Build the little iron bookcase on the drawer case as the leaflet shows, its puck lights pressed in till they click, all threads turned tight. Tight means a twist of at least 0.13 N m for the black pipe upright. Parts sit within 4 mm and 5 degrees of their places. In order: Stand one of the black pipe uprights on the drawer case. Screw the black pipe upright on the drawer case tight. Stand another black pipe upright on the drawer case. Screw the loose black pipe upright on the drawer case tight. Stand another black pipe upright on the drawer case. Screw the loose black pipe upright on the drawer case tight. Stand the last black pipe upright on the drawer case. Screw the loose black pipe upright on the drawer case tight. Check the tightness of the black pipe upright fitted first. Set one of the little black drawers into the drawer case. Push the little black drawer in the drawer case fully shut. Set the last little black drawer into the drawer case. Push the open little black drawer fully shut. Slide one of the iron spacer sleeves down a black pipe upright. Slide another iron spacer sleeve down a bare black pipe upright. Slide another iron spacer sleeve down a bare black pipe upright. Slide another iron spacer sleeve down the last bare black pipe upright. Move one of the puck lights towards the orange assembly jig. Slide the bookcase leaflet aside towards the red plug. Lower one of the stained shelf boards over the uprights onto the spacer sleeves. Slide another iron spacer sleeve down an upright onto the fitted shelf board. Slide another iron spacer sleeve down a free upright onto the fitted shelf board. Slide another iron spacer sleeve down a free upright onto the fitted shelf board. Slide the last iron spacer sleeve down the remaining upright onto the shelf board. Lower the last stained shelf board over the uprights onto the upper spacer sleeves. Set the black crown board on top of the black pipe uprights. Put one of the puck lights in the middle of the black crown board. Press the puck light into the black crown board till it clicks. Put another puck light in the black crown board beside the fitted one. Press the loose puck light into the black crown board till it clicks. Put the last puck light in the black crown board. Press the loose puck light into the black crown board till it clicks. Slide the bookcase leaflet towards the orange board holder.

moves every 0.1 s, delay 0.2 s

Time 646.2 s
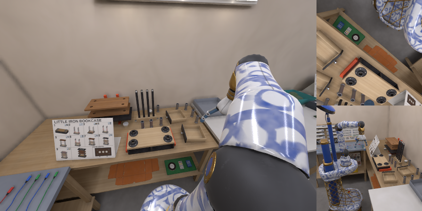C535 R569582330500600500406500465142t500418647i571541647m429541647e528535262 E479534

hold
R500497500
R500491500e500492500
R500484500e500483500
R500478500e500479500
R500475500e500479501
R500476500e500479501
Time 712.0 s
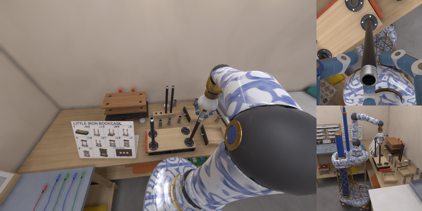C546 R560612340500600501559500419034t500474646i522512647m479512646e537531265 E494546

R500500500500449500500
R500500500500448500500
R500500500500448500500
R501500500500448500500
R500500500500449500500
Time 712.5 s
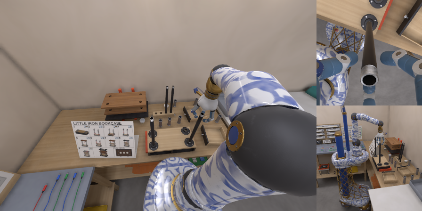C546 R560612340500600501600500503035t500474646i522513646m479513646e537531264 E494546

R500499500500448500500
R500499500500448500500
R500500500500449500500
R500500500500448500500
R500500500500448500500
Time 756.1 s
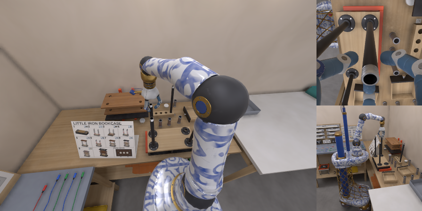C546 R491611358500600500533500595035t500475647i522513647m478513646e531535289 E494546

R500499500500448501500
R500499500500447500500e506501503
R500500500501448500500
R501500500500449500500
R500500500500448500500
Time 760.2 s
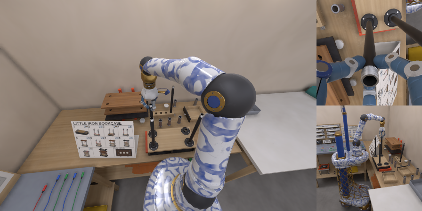C546 R491612358500600500434500425014t500486645i514507645m487508645e537536293 E494546

R500499500500554500500
R499499500500554500500
R499499500500555500500
R500499500500554500500i464481468m533480471
R500499500500555500500
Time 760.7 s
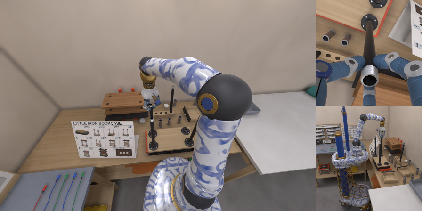C546 R491612358500600500401500517014t500486645i514507645m487508644e534535291 E494546

R500499500500554500500
R500499500500554500500
R500499500500555500500
R500499501500555500500
R500499501500554500500
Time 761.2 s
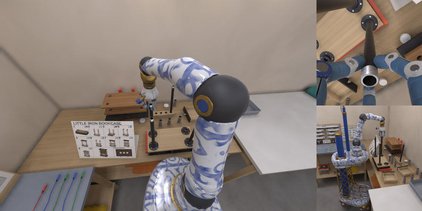C546 R491612358500600500464500593014t500486645i513507645m487508644e532535290 E494546

R500499500500554500500
R500499500500555500500e500500500
R500499501500555499500
R500499501500554499500
R500499500500554500500
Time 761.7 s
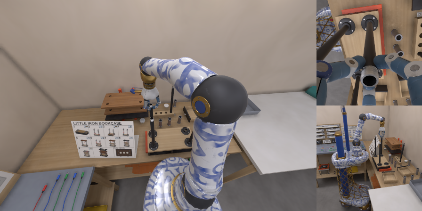C546 R491612358500600500562500579014t500486645i513507645m487507644e531535289 E494546

R500499500500554500500
R500499500500554500500
R500499500500555500500
R501499500500554500500
R501499500500551499500
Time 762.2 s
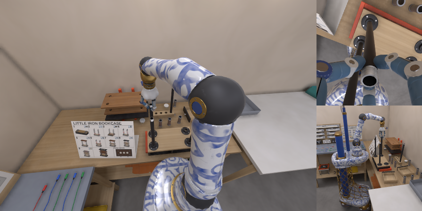C546 R491612358500600500599500488014t500486645i513508645m487508645e529535288 E494546

R500499500500532499500
R500499500500511500500
hold
hold
Rt500515492i479489487m519489488
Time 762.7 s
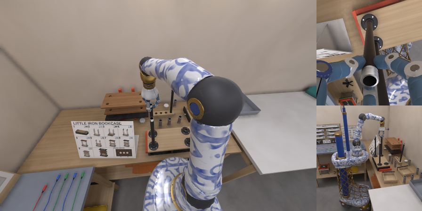C546 R491612358500600500576500435014t500486645i513508645m487508645e528535288 E494546

R500499500500500500500t500499500i499500500m501500500
Ri501500500m499500500
Rt500499500i501501500m499500500
Rt500499499i501501499m499500499
R501500500500497500500t500498499i501501499m499501499
R501500500500477500500t500493500i506503500m495503500
R500500500500456500500t500493501m493504501
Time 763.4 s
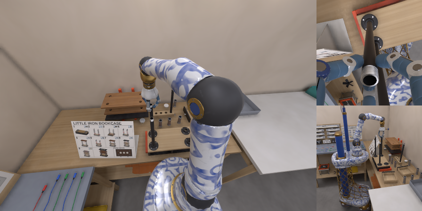C546 R491612358500600500576500435020t500483645i516509646m484509645e528535288 E494546

R500500500500448500500i505503501m495503501
R500500500500447500500t500498501m498501501
R500499500500446501500t500499501
R500499500500445501500t500499501m500500501
R500500500500446500500
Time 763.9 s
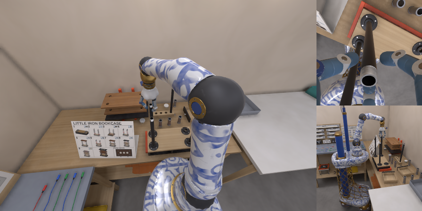C546 R491612358500600500599500513034t500475646i522513646m478512646e529535288 E494546

R500500500500446500500
R500500500500445500500
R500500500500446500500e506500504
R500500500500446500500
R500500500500447500500
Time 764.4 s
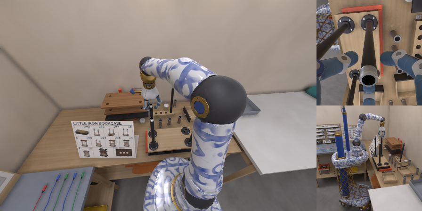C546 R491612358500600500539500592035t500475647i522513646m478513647e530535289 E494546

R500499500500446500500
R500499500500446500500
R500500500500446500500
R500500500500445500500
R500499500500446500500
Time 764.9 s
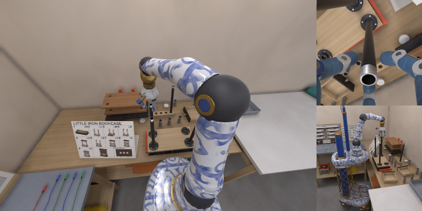C546 R491612358500600500442500581035t500475647i522513646m478512647e532535290 E494546

R501500500500446500500
R500500500500446500500
R500500500500446500500
R500500500500445500500
R500500499500445500500
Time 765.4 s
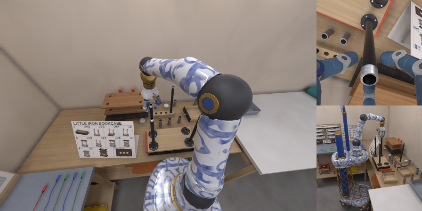C546 R491612359500600500400500493035t500475647i522513646m478512647e534535291 E494546

R500499499500445500500e508502505
R500499500500446500500
R501500501500446500500
R500500500500446500500
R500500499500446501500
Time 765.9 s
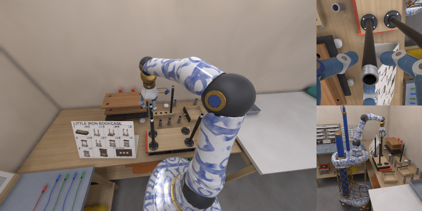C546 R491612358500600500455500411035t500475647i522513646m478512647e538536293 E494546

R500500500500450501500
R500499500501468500500
R500499500
R500500500500499500500
hold
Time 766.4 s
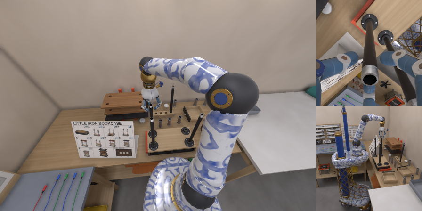C546 R491612358500600500532500405035t500475647i522513646m478512647e541537296 E494546

Rt500503500i499499501m503499500
Rt500509500i494496501m508496500
R501500499t500509500i492495500
R501500499499500500500t500509497i488493495m512493495
R500500500t500502500i498499500m502499500
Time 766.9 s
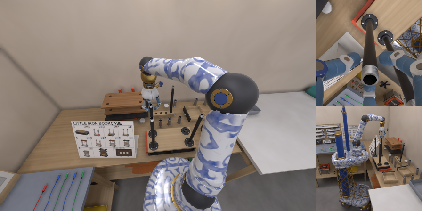C546 R491612358500600500532500405026t500480647i519511647m482511647e541537296 E494546

Rt500504498i496498498m505497498
Rt500516492i481489489m519488488
Rt500527483i468481474m532481473
Rt500530480i465480469m535479468
Rt500529481i467480471m534480470
Ri467480471
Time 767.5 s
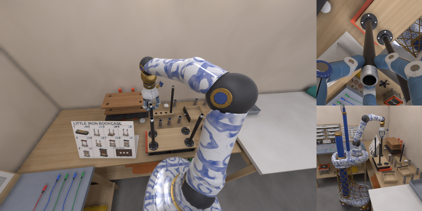C546 R491612358500600499532499405015t500485646i513508645m487508646e541537296 E494546

Ri466479470
R500499500500504500500
R500499500500523500500
R500499500500543500500
R501499500500552499500
R501499500500554499500
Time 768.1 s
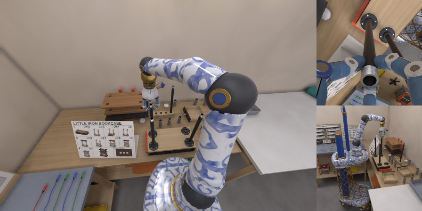C546 R491612358500600499509499400014t500485645i513508645m487508645e541537296 E494546

R500499500500554500500
R500499500500554500500
R500499500500554499500
R500499500499554499500
R500499500500554500500
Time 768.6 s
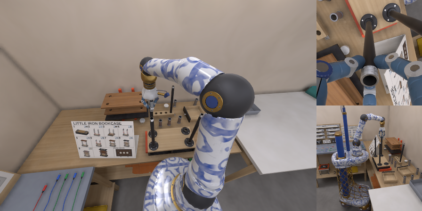C546 R491612358500600500420500440014t500485645i513508645m488508645e536536292 E494546

R500499500500554500500
R500499499500554500500
R500499500499554499500
R500499500499554499500
R500499500500554500500
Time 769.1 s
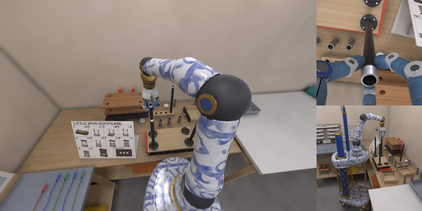C546 R491612358500600500407500538014t500485645i513508645m488508645e533535291 E494546

R500499500500554500500
R500499500500554499500
R500499500500554499500
R500499500500554500500
R500499500500555500500
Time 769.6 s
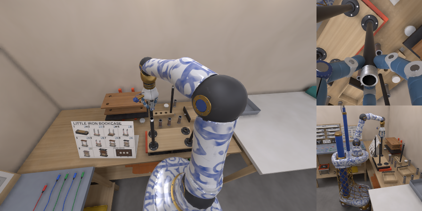C546 R491612358500600499484501599014t500485645i513508645m488508645e531535290 E494546

R500499500500554499500e500500500
R500499500500554499500
R500499500500554500500
R500500500500554500500
R500500500500554499500
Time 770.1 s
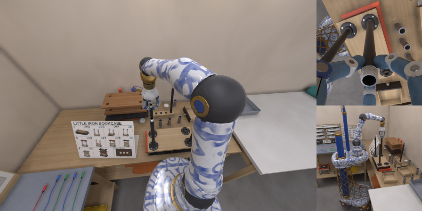C546 R491612358500600499576500565014t500485645i513508645m488508645e530535289 E494546

R500499500500555499500
R500500500500554500500
R501500500500554500500
R500499500500551499500
R500499500500532499500
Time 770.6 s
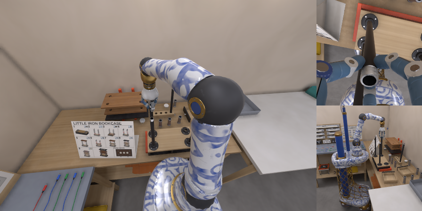C546 R491613358499600500595500469014t500485645i513508645m488508645e529535288 E494546

R501499500500512500500
Ri467479471m533479471
hold
Rt500522487i473483480m526483480
Rt500508497i490494495m510494495
Rt500499500i500501500m500501500
Rt500499500i501501500m499501500
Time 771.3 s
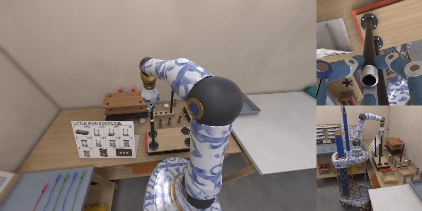C546 R491613358500600500576500435014t500485645i513508645m487508645e528535288 E494546

Rt500499499i501501499m499501499
Rt500499499i501501499m499501499
R500500500500496500500t500495500i505503500m495503500
R500500500500477500500t500492501i506503501m493504501
R500500500500457500500t500494501m494503501
R500500500500448501500
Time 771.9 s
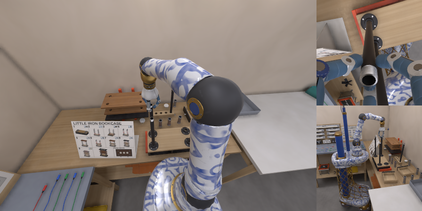C546 R491612358500600500577500437022t500481646i516510645m484510645e528535288 E494546

R500500500500446501500
R501500500500446500500
R500500500500445500500
R500500500500446501500
R500499500500447501500
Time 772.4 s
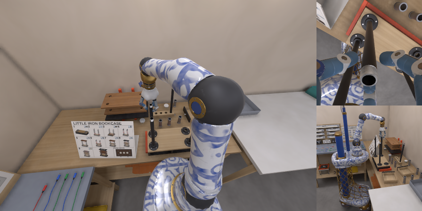C546 R491613358500600500597500525034t500475647i521512646m478513646e529535288 E494546

R500499500500446501500e506501503
R500500500500445500500
R501500501500447500500
R500500500500446501500
R500500500500445501500
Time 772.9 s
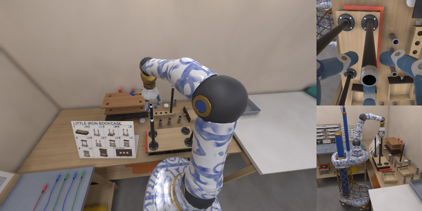C546 R491612358500600500529500596034t500475647i521512646m478513646e531535289 E494546

R500499500500445500500
R500499500500447500500
R500500500500447500500
R500500500500446500500
R500500500500446501500
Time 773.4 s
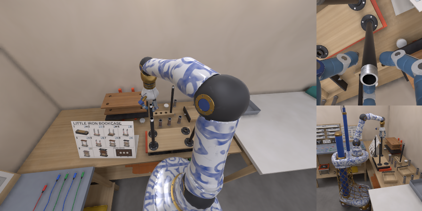C546 R491612358500600500434500575034t500475647i521512646m478513646e533535290 E494546

R500500500500446501500
R501500500500446500500
R500500500500446500500
R500499499500446500500e508501504
R500499499501446501500
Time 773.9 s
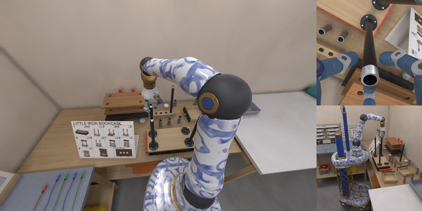C546 R491612359500600499402500481034t500475647i521512646m478513646e535536292 E494546

R500500500500446501500
R500500500500446500500
R500500500500446500500
R500500500500445501500
R500500500500450501500
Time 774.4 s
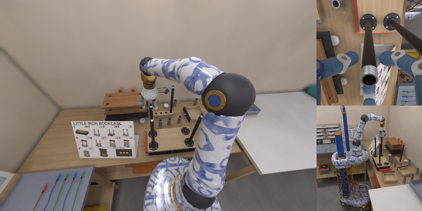C546 R491612358500600499464499407034t500475647i521512646m478513646e538536294 E494546

R500499500501469500500
R500499500500489500500
R500500500
hold
hold
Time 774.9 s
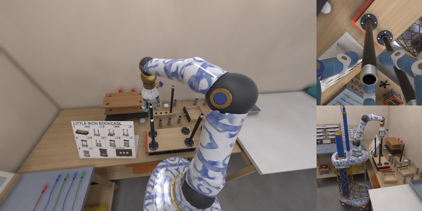C546 R491612358500600500533499406034t500475647i521512646m478513646e541537296 E494546

hold
R500500500501501500500t500506500i496498500m504497500
R500500499t500511500i491495500m509494500
R500499499501500501500t500504498i495497498m506497498
Rt500515493i481489490m519489490
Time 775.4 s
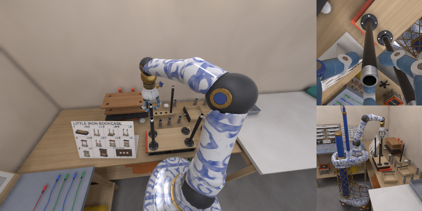C546 R491613358500600500532500405029t500478647i520511646m480512647e541537296 E494546

R500500500500500500500t500524485i471483478m529483478
Rt500522488i473485481m526485481
R500499500t500521488i474485481m526485481
Rt500522488i474485481m527484480
Rt500522487i473484480m527484479
Rt500523487i472484479m528483479
Rt500523486i471483478m529483478
R500499500500504500500t500524486i471483477m529482477
R500499500500522500500t500524485i470483476m530482476
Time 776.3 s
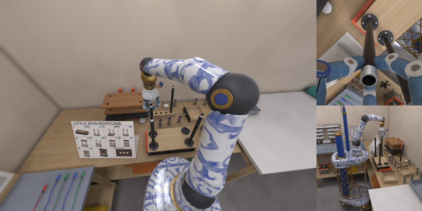C546 R491613358500600500532501405014t500485645i513508644m487508644e541537295 E494546

R500499500500541500500t500525485m530482475
R500499500500549500500t500526483i468481473m532481473
R500499500500551500500t500528481i466480469m534479469
R500499500499552500500
R500499500499552500500
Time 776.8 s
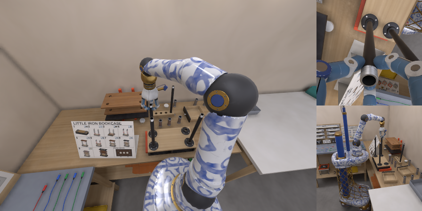C546 R491613358500600501482501402014t500485645i513508644m487508644e539536293 E494546

R500499500500552500500
R500499500500552500500
R500499500500552500500
R500500500500551500500
R500500500500551500500
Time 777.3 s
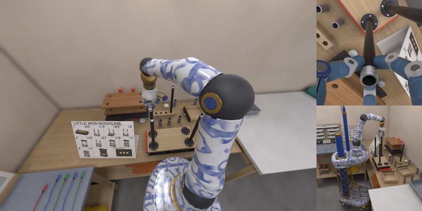C546 R491613358500600501408500460014t500485644i513507644m487508644e535535291 E494546

R500499500499551500500
R500499500499551501500
R500500500500552500500
R500500500500551500500
R500499500500552500500
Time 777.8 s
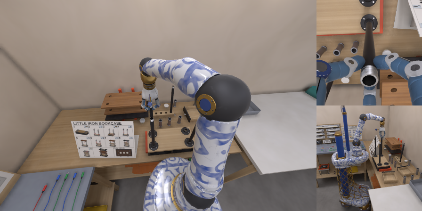C546 R491613358500600500416500554014t500485644i513507644m487508644e533535290 E494546

R501499500500551500500
R501500500500552500500
R500500500500551500500
R500500500500551500500
R500500500500552501500e501500499
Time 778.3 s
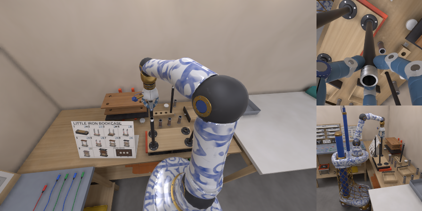C546 R491613358500600500497500600014t500485644i513507644m487508644e531535289 E494546

R500500500500552501500
R501500500500552500500i464482469m532477470
R500500500500548499500
R499499501500530500500i461487469m528475471
hold
